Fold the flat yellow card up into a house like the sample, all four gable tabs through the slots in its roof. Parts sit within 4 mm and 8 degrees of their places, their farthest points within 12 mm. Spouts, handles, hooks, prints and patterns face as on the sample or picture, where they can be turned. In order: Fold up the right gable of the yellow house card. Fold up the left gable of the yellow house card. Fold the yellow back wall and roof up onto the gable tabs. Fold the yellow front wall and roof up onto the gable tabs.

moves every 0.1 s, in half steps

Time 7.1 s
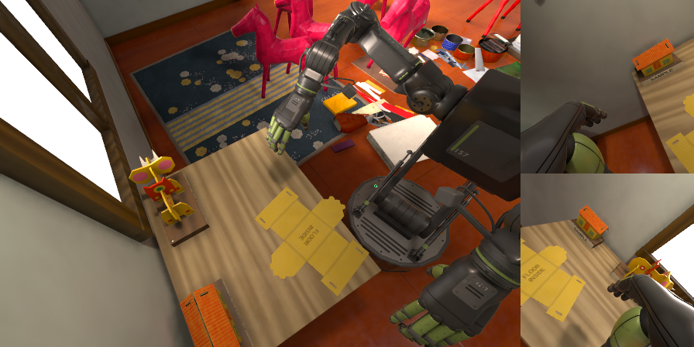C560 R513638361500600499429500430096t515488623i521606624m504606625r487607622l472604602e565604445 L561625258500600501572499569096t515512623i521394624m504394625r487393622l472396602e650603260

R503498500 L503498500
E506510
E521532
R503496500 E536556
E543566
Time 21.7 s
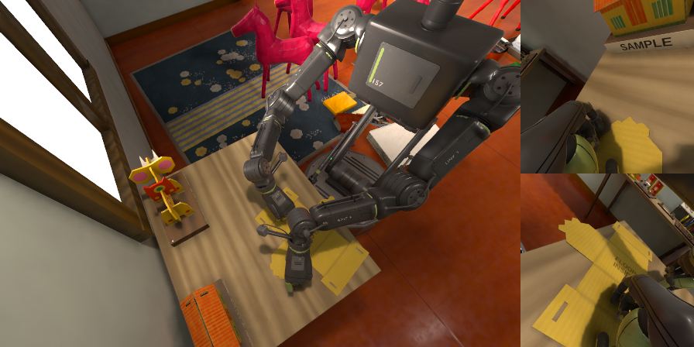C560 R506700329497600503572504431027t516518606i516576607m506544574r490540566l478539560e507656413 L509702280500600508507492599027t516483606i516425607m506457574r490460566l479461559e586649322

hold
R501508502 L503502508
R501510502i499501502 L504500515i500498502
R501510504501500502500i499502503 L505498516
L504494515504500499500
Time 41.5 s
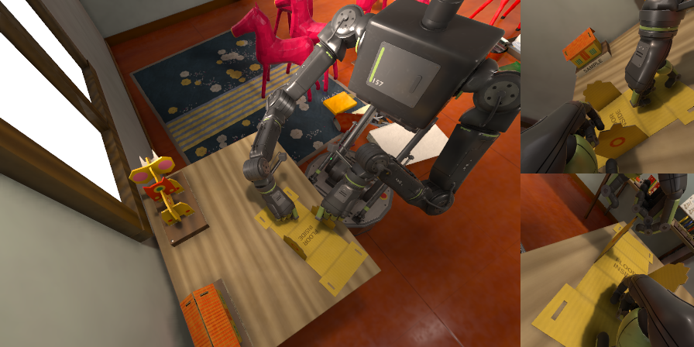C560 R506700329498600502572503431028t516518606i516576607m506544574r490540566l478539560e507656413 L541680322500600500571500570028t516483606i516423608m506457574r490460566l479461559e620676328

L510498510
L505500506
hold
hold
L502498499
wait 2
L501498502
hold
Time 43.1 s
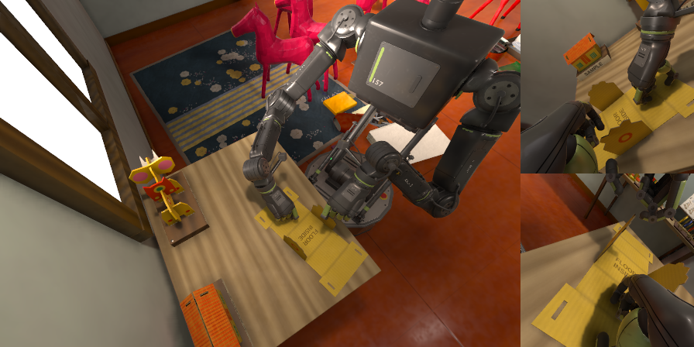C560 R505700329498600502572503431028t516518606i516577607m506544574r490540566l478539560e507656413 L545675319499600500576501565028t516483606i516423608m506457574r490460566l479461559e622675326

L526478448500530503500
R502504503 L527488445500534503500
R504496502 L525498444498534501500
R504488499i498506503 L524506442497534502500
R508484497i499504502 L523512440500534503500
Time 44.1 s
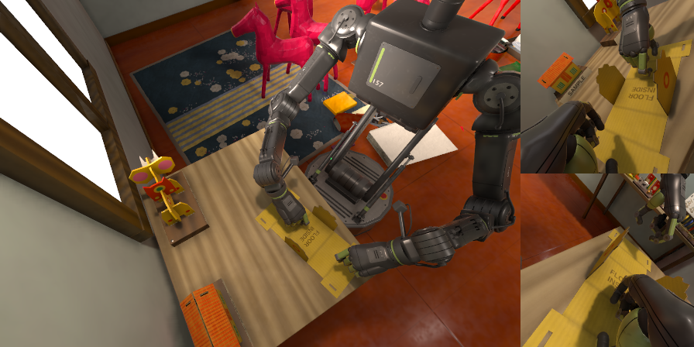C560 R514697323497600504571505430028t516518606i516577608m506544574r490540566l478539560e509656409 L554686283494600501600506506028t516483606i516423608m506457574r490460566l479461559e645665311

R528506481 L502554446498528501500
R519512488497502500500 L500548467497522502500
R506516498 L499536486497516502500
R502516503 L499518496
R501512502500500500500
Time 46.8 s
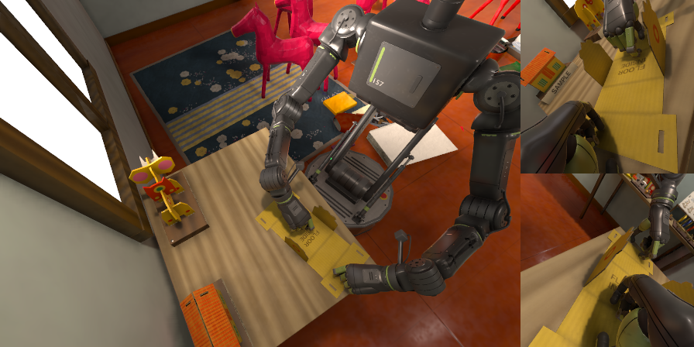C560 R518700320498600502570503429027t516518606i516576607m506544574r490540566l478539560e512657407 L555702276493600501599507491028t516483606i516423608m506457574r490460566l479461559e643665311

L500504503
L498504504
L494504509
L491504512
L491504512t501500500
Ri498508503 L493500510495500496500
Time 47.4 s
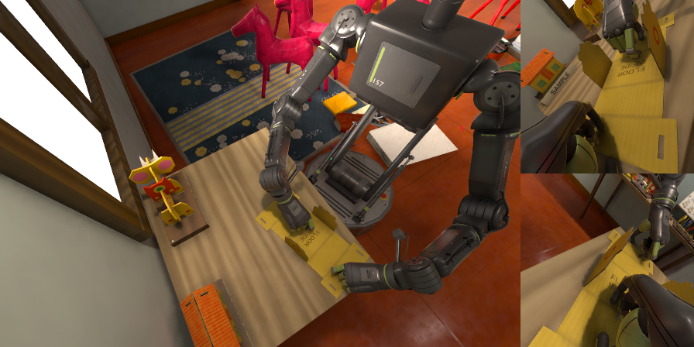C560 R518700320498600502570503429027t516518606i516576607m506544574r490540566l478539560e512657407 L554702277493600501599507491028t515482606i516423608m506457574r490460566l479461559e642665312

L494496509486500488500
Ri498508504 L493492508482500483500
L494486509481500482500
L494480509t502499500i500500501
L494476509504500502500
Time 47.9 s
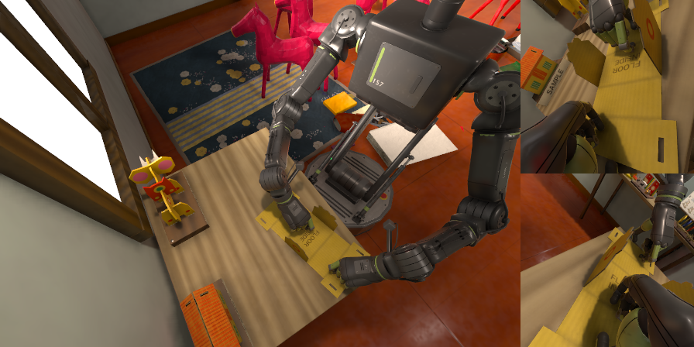C560 R518700320498600502570503429027t516518606i516576607m506544574r490540566l478539560e512657407 L553699277505599488599493491028t515483607i516424607m506457574r490460566l479461559e640664310

Ri498509504 L493472510514500512500t503499499
L490470513518500517500t504498499
L496474505519500518500
L511484492519500518500t505497498
L521510482516500515500
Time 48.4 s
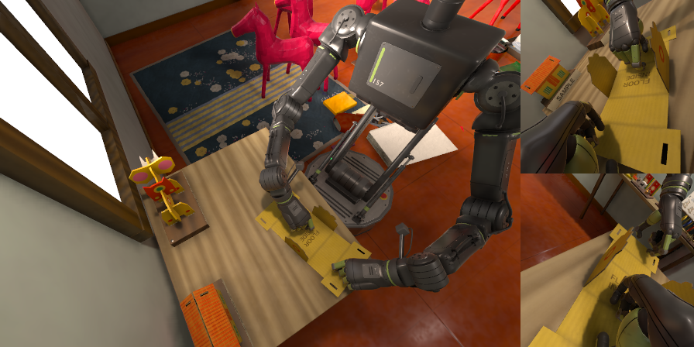C560 R518700320498600502570503429027t516518606i516576608m506544574r490540566l478539560e512657407 L553694278491600503599509491027t517482607i516424608m506457574r490460566l479461559e642664310

L523544480512498513500t500499500
L511550492509498508500t498501501
L493526508
L484502515
Ri498509503 L483502518t499501500
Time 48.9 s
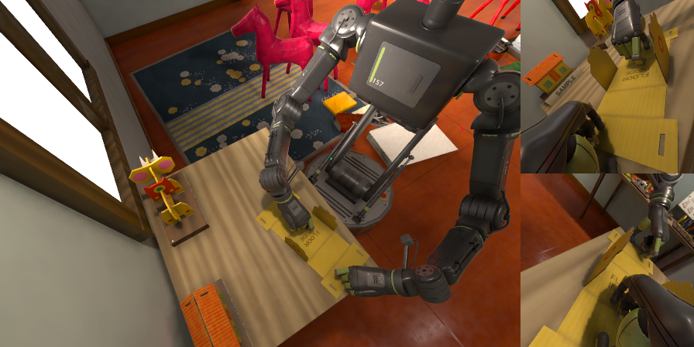C560 R517700320498600502570503429028t516518606i516576608m506544574r490540566l478539560e512657407 L554701277485598509598516492027t516482606i516424608m506457574r490460566l479461559e643666312

L488494514501500502500
L491478512504500505500
L492458509506500508500
L492442509511500512500
L486432515516500515500
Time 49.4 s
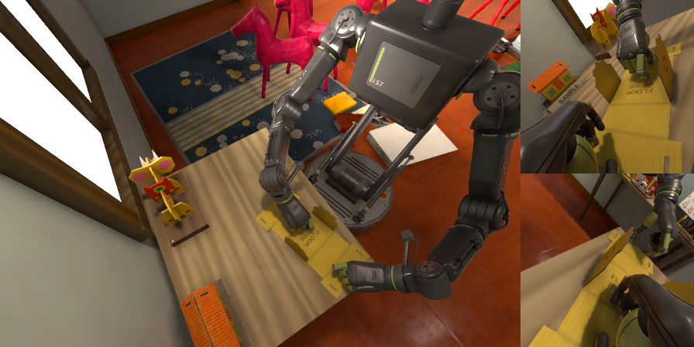C560 R517700320498600502570503429028t516518606i516576608m506544574r490540566l478539560e512657407 L551693280479597514597522493028t516483606i516424608m506457574r490460566l479461559e643666312

L480428523520500520500
L470430530522500523500
L465436536522500523500
L457446540521502522500
L450458543520502520500
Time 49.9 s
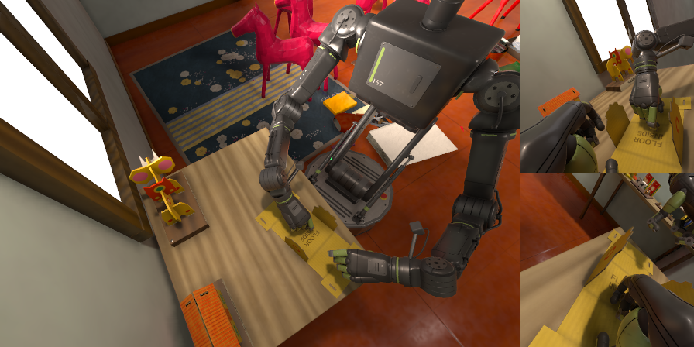C560 R517700320498600502570503429028t516518606i516576608m506544574r490540566l478539560e512657407 L543677287463587531592540499028t516483606i516424608m506457574r490460566l479461559e638667313

L441468544519500518500
L436480548518498517500
L441492544515500514500
L454502535510500510500
L466506525506500508500
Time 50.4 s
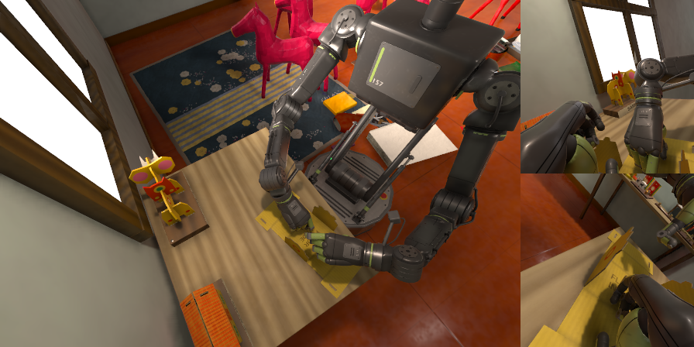C560 R517700320498600502570503429028t516518606i516577607m506544574r490540566l478539560e512657407 L526670300450574545584553506028t516483606i516424608m506457574r490460566l479461559e627671319

L477510520505500506500
L488508514505500506500
hold
hold
L500498500
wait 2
Ri498508503
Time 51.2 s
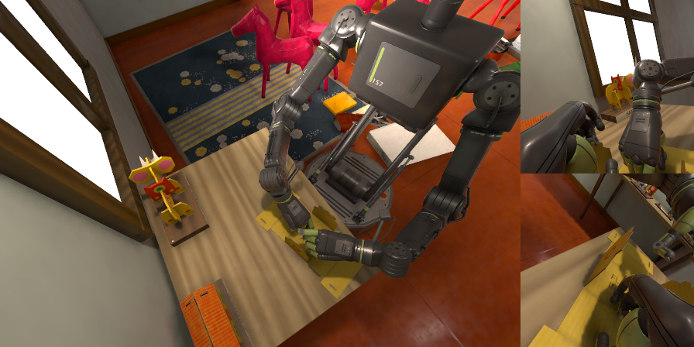C560 R517700320498600502570503429028t516518606i516577608m506544574r490540566l478539560e512657407 L522672303447571547582556508028t516483606i516424608m506457574r490460566l479461559e625673322

L502498499
hold
hold
hold
Ri499508503 L513492488496500495500
L528482471491500492500
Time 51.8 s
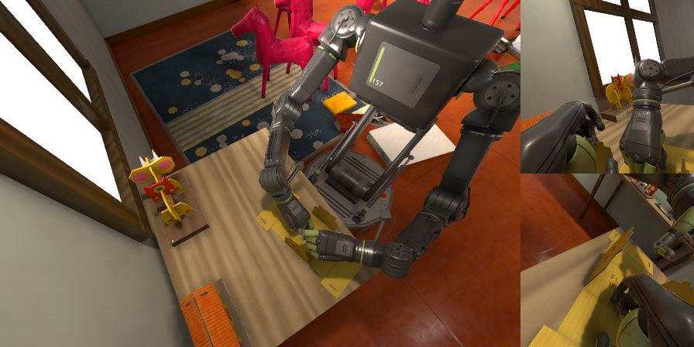C560 R517700320498600502570503429028t516518606i516577607m506544574r490540566l478539560e512657407 L524672302448572546583555507028t516483606i516424608m506457574r490460566l479461559e626672321

L543474458488500487500e520478467
L553478451484500482500e525474464
L557498450480500480500
Ri498507504 L560524453479500478500
L556548458479500478500
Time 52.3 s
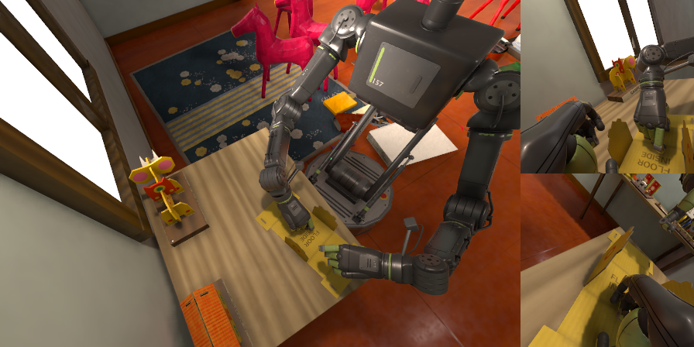C560 R517700320498600502570503429028t516518606i516577607m506544574r490540566l478539560e512657407 L536670290459584535590544501028t516483606i516424608m506457574r490460566l479461559e634666312

L551562465479500478500
L549568466479500478500
L548564467479500478500
L543558470481500482500
L536552475484500485500
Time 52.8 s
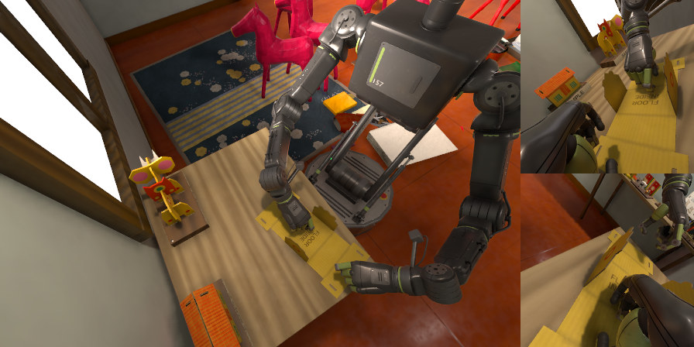C560 R518700320498600502570503429027t516518606i516576608m506544574r490540566l478539560e512657407 L552689278479596516597523494028t516483606i516424608m506457574r490460566l479461559e643665311

L526538481487500490500
L519524488491500492500
Ri498508503 L511510494
hold
hold
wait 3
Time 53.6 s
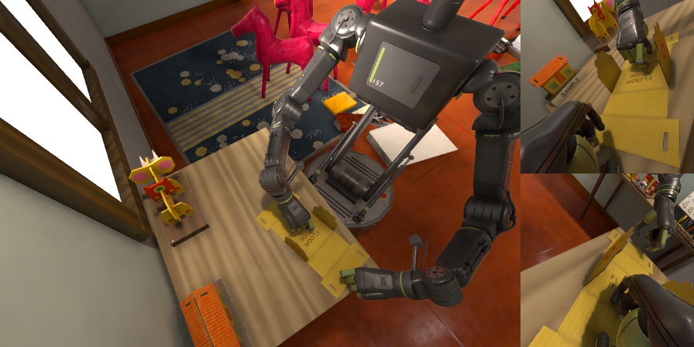C560 R518700320498600502570503429027t516518606i516576607m506544574r490540566l478539560e512657407 L557696274485598509598516492028t516483606i516424608m506457574r490460566l479461559e645664311

Ri498508503 L498498504
hold
hold
hold
L497502502495500496500
Ri498509503 L494508505492500493500
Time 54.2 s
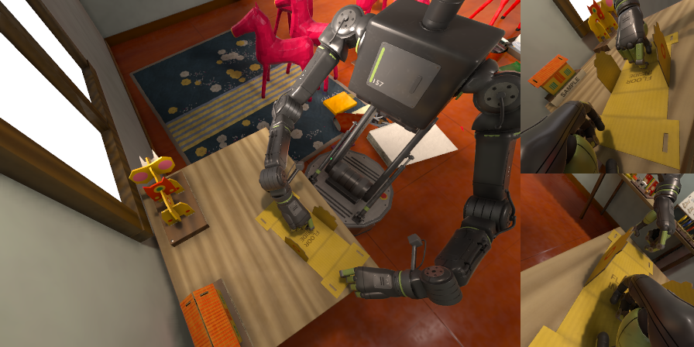C560 R518700320498600502570503429027t516518606i516576607m506544574r490540566l478539560e512657407 L556696275486599508599515492028t516483606i516424608m506457574r490460566l479461559e645664311

L492510506491500492500
L494512505491500492500
L495514504492500493500
L496518505494500495500
L498518504
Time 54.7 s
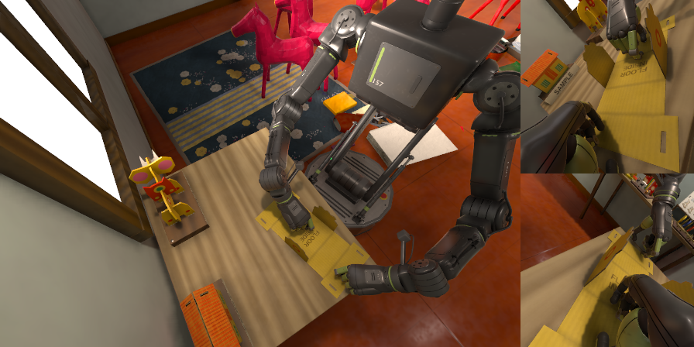C560 R517700320498600502570503429028t516518606i516577607m506544574r490540566l478539560e512657407 L555700276493600501599507491028t516483606i516424608m506457574r490460566l479461559e643665311

L501514502
Ri498508504 L501508502
hold
hold
L496504505
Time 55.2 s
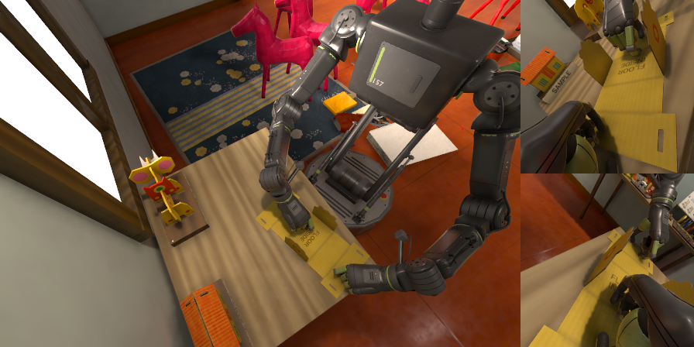C560 R517700320498600502570503429028t516518606i516577608m506544574r490540566l478539560e512657407 L555702276493600500599507491027t516482606i516424608m506457574r490460566l479461559e643665312

L491504512
L488504514t501500500
L490502513499500498500
L494498509491500492500
L494494509484500485500
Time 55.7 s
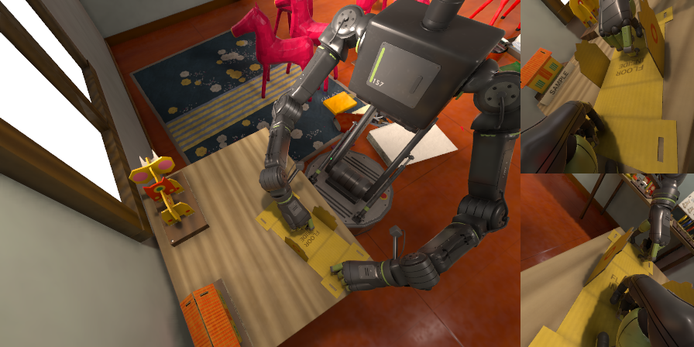C560 R518700320498600502570503429027t516518606i516576608m506544574r490540566l478539560e512657407 L553701277497600495600502491028t515483607i516424607m506457574r490460566l479461559e642665312

L494490509481500482500t502499500
L494484509485500484500i500499500
L496478505496500495500
Ri498508503 L496474505509500508500
L495472506515500516500t499500500
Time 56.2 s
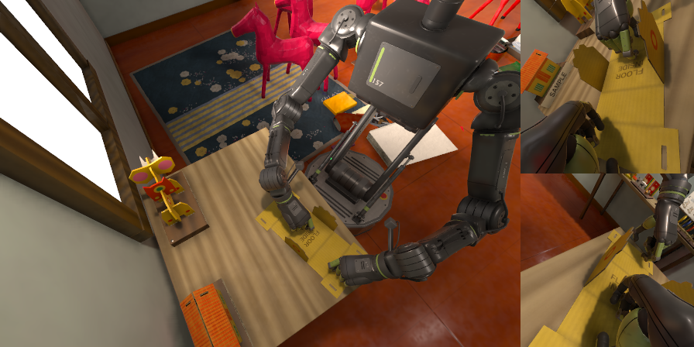C560 R518700320498600502570503429028t516518606i516576608m506544574r490540566l478539560e512657407 L552697279501600492600498491027t517482607i516423607m506457574r490460566l479461559e640664310

L496474505519500518500
L511480492519500518500
L526494475518500517500
L526528475512500513500
L518554484510500510500
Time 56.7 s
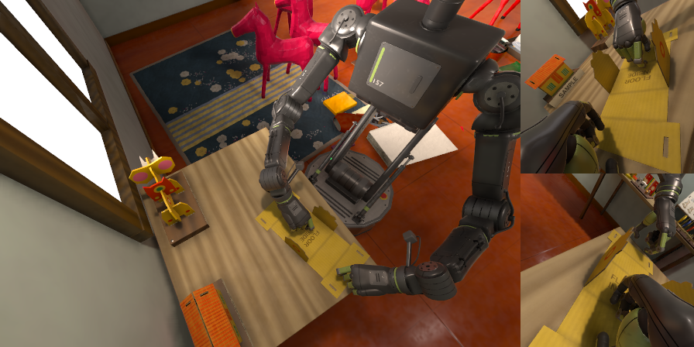C560 R518700320498600502570503429028t516518606i516576608m506544574r490540566l478539560e512657407 L555698275486599507599514492027t516482607i516423607m506457574r490460566l479461559e644665311

L501540502
L487512512501500502500
L483502518
L485500516t501501500
L488486514502500503500
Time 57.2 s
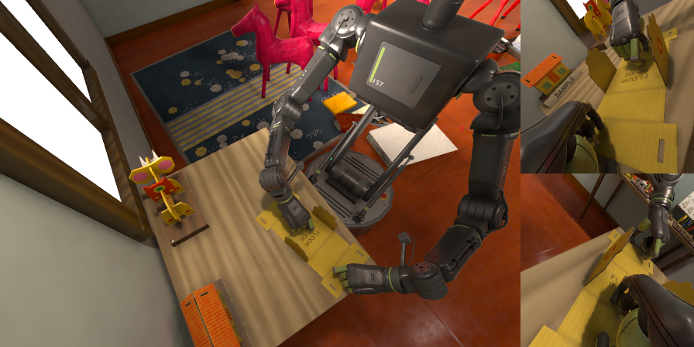C560 R518700320498600502570503429028t516518606i516576607m506544574r490540566l478539560e512657407 L553701278485598509598516492027t516482606i516423607m506457574r490460566l479461559e643666313

L493468510505500506500
L493450510510500510500
L488436511514500515500
L482430519519500518500
L475428526521500522500
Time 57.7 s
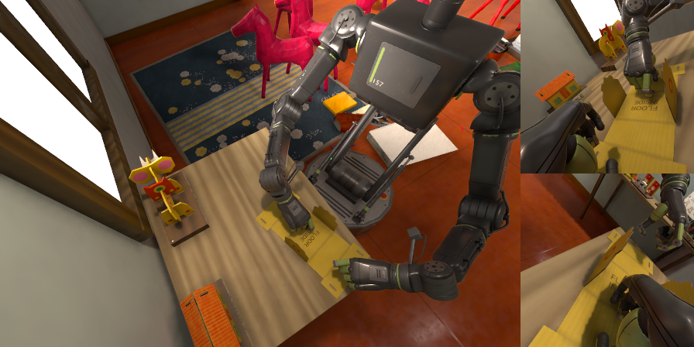C560 R518700320498600502570503429028t516518606i516576607m506544574r490540566l478539560e512657407 L549685282472594521595530495028t516483606i516423607m506457574r490460566l479461559e642666312

L468432534521500522500
L462442539523500520500
L451454541521500522500
L445462543520500520500
L439474545519500518500
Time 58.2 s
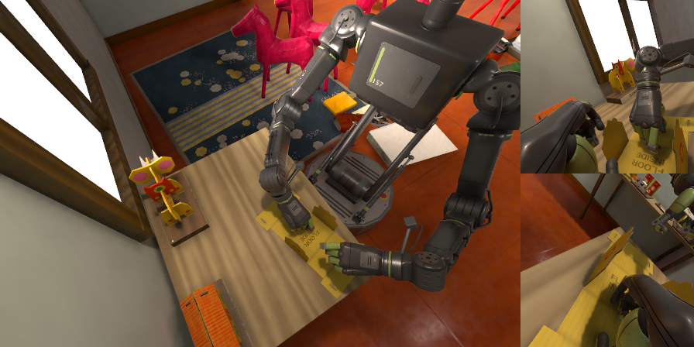C560 R517700320498600502570503429028t516518606i516576607m506544574r490540566l478539560e512657407 L536671293455581538588548503028t516483606i516423607m506457574r490460566l479461559e635669315

L437486547515500516500
L447496539511500512500
L458504531509500508500
Ri499508503 L471508522506500508500
L482510516505500506500
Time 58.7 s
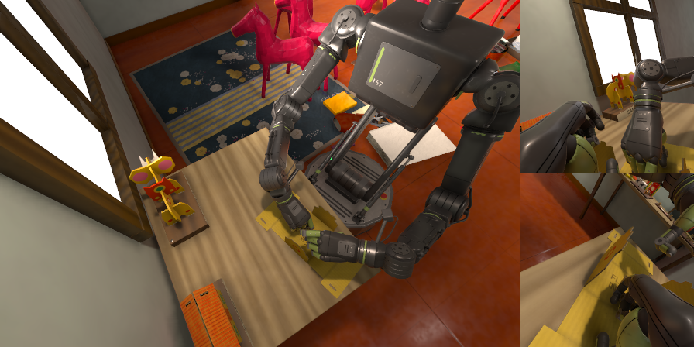C560 R517700320498600502570503429028t516518606i516577607m506544574r490540566l478539560e512657407 L523672302448572546583556508028t516483606i516423607m506457574r490460566l479461559e626672321

L492506509
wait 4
Ri498507503
L503500500
hold
hold
L500498500
hold
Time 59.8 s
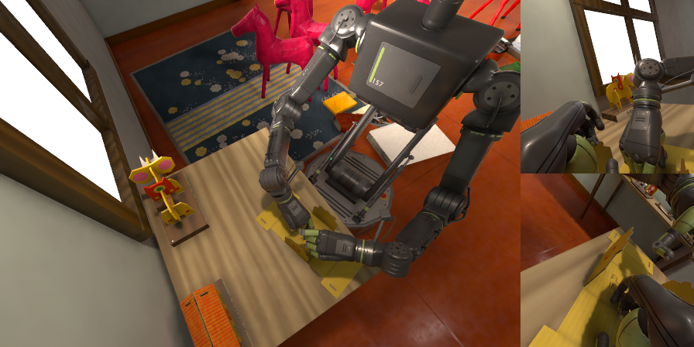C560 R517700320498600502570503429028t516518606i516577607m506544574r490540566l478539560e512657407 L523672303447571546582556508028t516483606i516423607m506457574r490460566l479461559e626673322

L508494494499500498500
L521486482495500494500
L535478466489500488500
L548474454485500486500
L556486448482500483500
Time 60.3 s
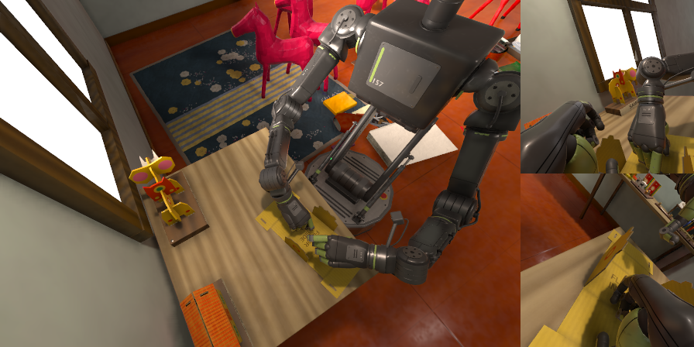C560 R517700320498600502570503429028t516518606i516577607m506544574r490540566l478539560e512657407 L530669296452578541586550504028t516483606i516423607m506457574r490460566l479461559e630669316

L559510449479500478500
L557536455478500477500
L553556461479500478500
L549566466480500480500
L548566467480500480500
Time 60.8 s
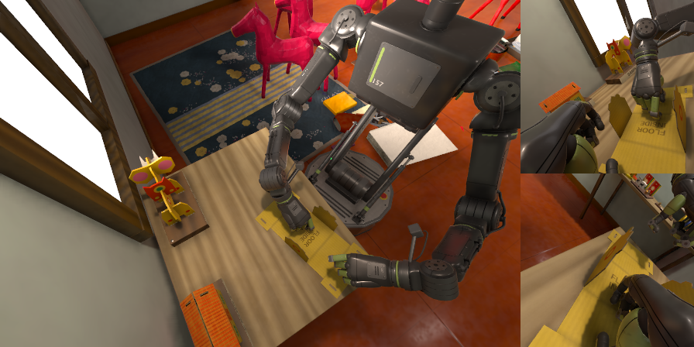C560 R517700320498600502570503429028t516518606i516577607m506544574r490540566l478539560e512657407 L546680283469592524595532496028t516483606i516423607m506457574r490460566l479461559e640665311

Ri498507504 L546562468480500480500
L541556472481500482500
L532544479486500485500
L522530486490500490500
L512516493494500495500
